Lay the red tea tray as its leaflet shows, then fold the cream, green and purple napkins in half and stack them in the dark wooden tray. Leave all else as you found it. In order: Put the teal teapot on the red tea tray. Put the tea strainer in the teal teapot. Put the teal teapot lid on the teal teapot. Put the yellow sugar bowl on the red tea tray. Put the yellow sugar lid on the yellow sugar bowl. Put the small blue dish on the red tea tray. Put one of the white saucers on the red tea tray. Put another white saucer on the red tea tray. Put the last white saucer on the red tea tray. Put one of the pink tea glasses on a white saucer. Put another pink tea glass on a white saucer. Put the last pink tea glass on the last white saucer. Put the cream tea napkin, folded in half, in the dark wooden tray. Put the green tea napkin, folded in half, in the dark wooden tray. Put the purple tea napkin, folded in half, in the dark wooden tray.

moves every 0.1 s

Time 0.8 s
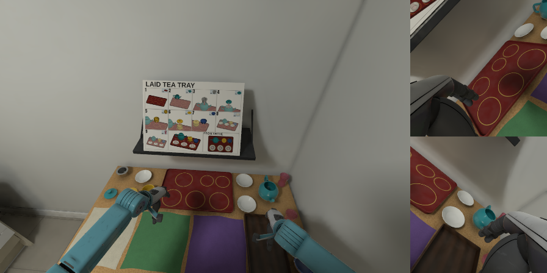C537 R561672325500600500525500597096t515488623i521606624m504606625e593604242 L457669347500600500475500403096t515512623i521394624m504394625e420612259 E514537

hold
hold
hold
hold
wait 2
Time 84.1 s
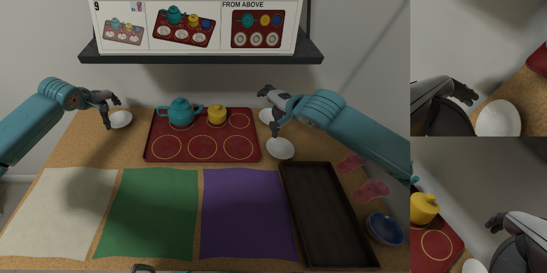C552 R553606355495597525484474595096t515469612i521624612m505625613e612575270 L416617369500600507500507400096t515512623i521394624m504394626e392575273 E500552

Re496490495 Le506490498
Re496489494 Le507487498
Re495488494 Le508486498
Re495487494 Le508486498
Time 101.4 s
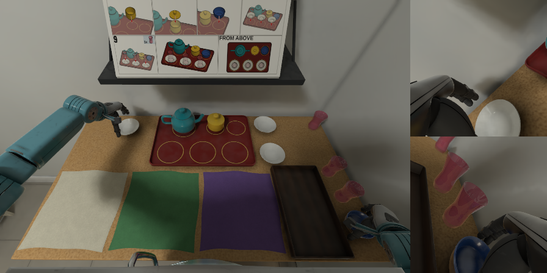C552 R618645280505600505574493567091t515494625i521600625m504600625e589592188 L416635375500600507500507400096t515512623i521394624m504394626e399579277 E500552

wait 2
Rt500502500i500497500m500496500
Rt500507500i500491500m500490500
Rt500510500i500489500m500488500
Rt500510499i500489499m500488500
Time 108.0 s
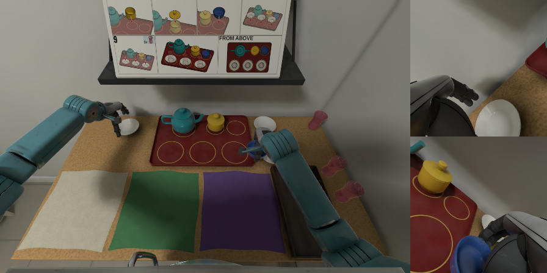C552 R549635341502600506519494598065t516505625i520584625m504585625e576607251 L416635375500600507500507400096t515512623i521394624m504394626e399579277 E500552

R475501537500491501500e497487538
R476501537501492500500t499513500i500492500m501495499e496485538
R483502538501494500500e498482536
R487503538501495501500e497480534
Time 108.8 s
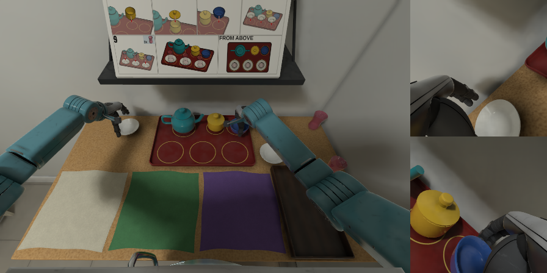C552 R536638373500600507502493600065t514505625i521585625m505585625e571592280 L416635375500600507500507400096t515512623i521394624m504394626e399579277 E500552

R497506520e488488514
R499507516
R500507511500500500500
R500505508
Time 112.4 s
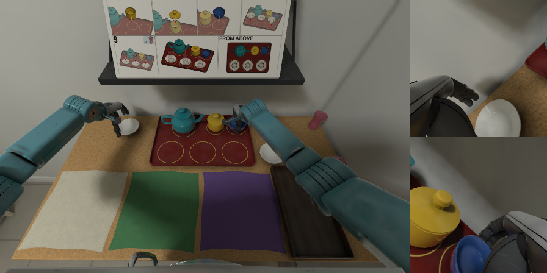C552 R536643381500600508501492600065t516505625i521585625m504585626e565587286 L416635375500600507500507400096t515512623i521394624m504394626e399579277 E500552

R500503500501500500500t499513500m501495499
R500503500
R500504499
R500504499501500500500
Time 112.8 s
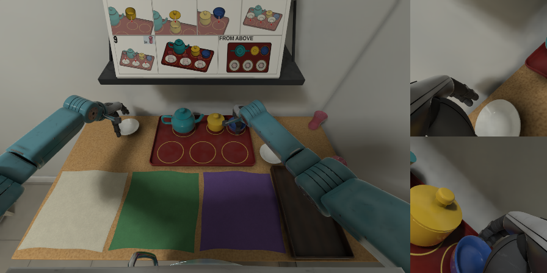C552 R536645381500600509501491600065t515505625i521585625m504585625e565587286 L416635375500600507500507400096t515512623i521394624m504394626e399579277 E500552

R500500500500500500500
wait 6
Rt501508500i500494500m500497500
Rt500502500i500499500m500499500
Rt500499500i500501500m500501500
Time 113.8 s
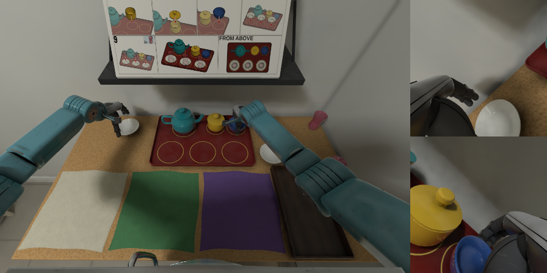C552 R536645381500600509501491600068t515503624i521586625m504586625e565587286 L416635375500600507500507400096t515512623i521394624m504394626e399579277 E500552

Rt500499500i500502500m500502500
Rt500498500i500502500m500502500
Rt500498500i500503500m500503500
Rt500493500i500509500m500508500
Rt500490500i500513500m500512500
Rt500493500i500510500
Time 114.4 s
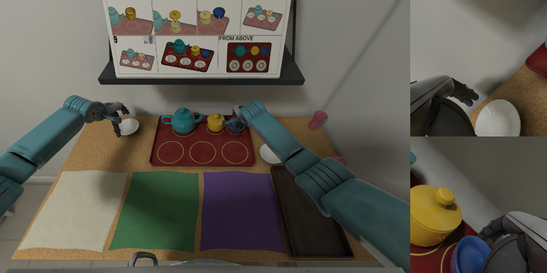C552 R536644381500600509501491600088t515494625i521598626m504597626e565587286 L416635375500600507500507400096t515512623i521394624m504394626e399579277 E500552

hold
hold
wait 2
R500494499501499500500m500501500
R501487498502499500500t500499500i500501500m500502500
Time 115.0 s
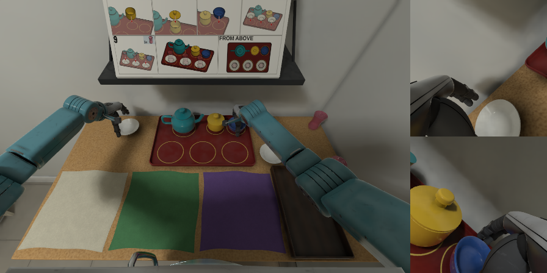C552 R536643380500600510501490600092t515493625i521600625m504600625e565588285 L416635375500600507500507400096t515512623i521394624m504394626e399579277 E500552

R503482496503499500500
R506480493503497499500t500498500i500502500m500502500
R513485486501492499500
R521491479499488500500t501497499i500502499m500503500
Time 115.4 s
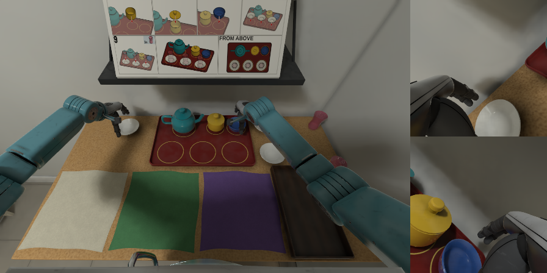C552 R538636378500599513497487599096t515491624i521603625m504602625e573591281 L416635375500600507500507400096t515512623i521394624m504394626e400579277 E500552

R527495475498485500500
R529496472497483500500t500498499i500503499m500503500
R528496471497483500500t500498500m500502500
R527497472497483500500
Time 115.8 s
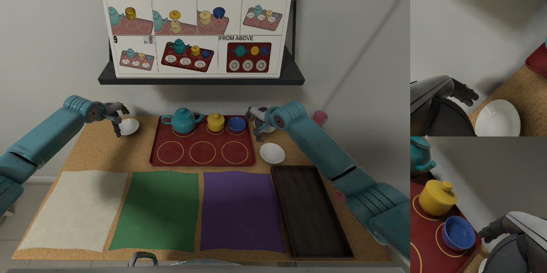C552 R551634365498599510472489595096t515489623i521604625m504605626e591591273 L416635375500600507499507400096t515512623i521394624m504394626e399579277 E500552

R524500475497483499500
R521502478497483499500
R518504480497483499500
R516503482497484499500
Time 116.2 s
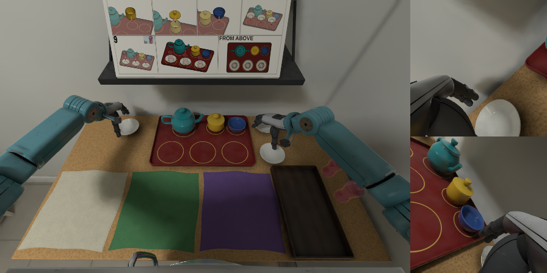C552 R560634355498600506448494585096t516488623i521606624m504606626e604587267 L416635375500600507500507400096t515512623i521394624m504394626e399579277 E500552

R514503484498486499500
R513503485498488499500
R512503487498489499500
R510503489498490499500
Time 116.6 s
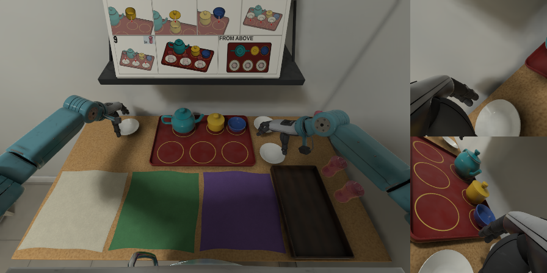C552 R565635348499600503433497574096t516488623i521606624m504606626e610583264 L416635375500600507500507400096t515512623i521394624m504394626e399579277 E500552

R508502490498492500500
R506501492499494500500
R504501496
R501501499500499500500
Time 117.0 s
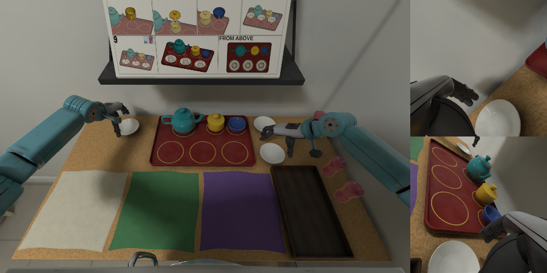C552 R568636345499600502426498568096t516488623i521606624m504606626e612582263 L416635375500600507500507400096t515512623i521394624m504394626e399579277 E500552

R500500500
hold
hold
Rt500499500i500502499m500501500
Rt500493497i500509496m500506497
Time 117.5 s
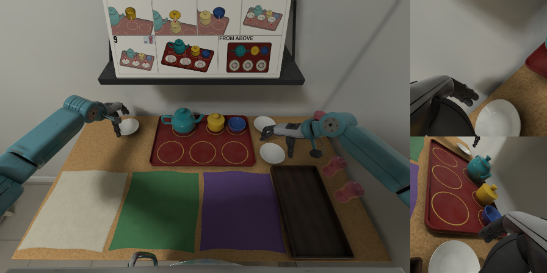C552 R568636345499600502426498568096t516487623i521605624m504606625e612582263 L416635375500600507500507400096t515512623i521394624m504394626e399579277 E500552

Rt499484492i500519489m500514492
Rt501480487i500522484m500516488
Rt499483487i500517487m500515488
Rt497490491i500511490m500512490
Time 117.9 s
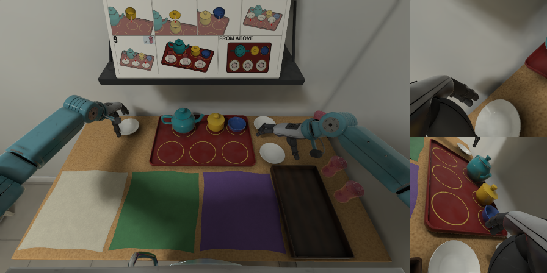C552 R568636345499600502426498568096t515466610i521627610m504624612e612582263 L416635375500600507500507400096t515512623i521394624m504394626e399579277 E500552

Rt499496495i500504495m500508494
hold
hold
Li500499500
Lt500504498i500494497m500497498
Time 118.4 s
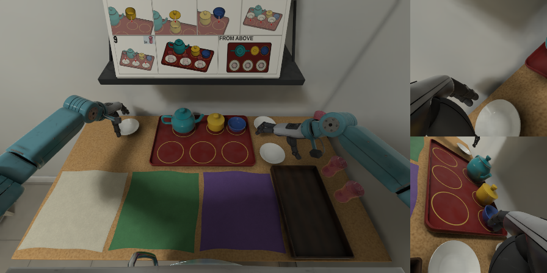C552 R568636345499600502426498568096t515464607i521629607m504630608e612582263 L416635375500600507500507400096t515512623i521393624m504394626e399579277 E500552

Lt498512494i500486492m500490494
Lt500518489i500482489m500482488
Lt500519486i500481486m500482487
Li500486487m500487490
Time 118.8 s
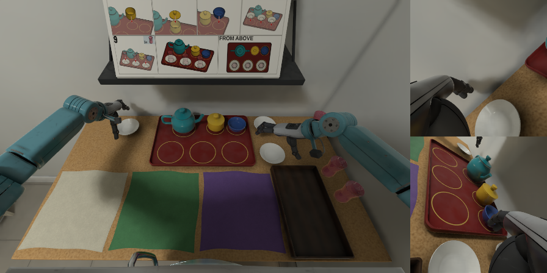C552 R568636345499600502426498568096t515464607i521629607m504630608e612582263 L416635375500600507500507400096t515530613i521378616m504378615e399579277 E500552

Lt500506493m500492493
hold
hold
L500503503499500500500t500497503i500504503m500504504
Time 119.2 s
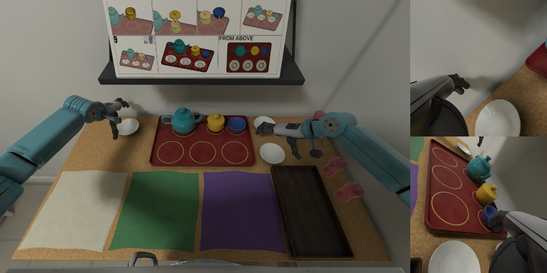C552 R568636345499600502426498568096t515464607i521629607m504630608e612582263 L416635375500600507500507400096t515536606i521371607m504370608e399579277 E500552

L500507507497500500500t500499502i500501501m500501501
L501509510496500500500t500496503i500502502m500501501
L502510510496500500500t500497503i500502503m500504503
L501512508t500492506i500508507m500510508
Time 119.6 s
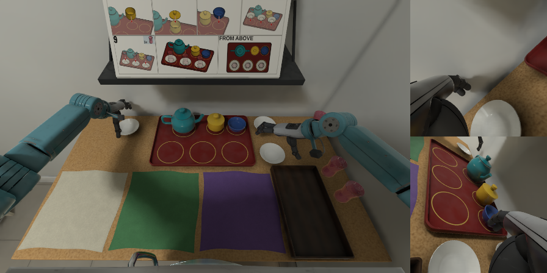C552 R568636345499600502426498568096t515464607i521630607m504630608e612582263 L417639378500600502500502400096t515533610i521373610m504373611e405578283 E500552

L500513506498500500500t500490508i500512509m500512509
L500512504t500490506i500512508m500511508
L500512502t500493504i500506504m500505503
L500510501t500496502i500505503m500504503
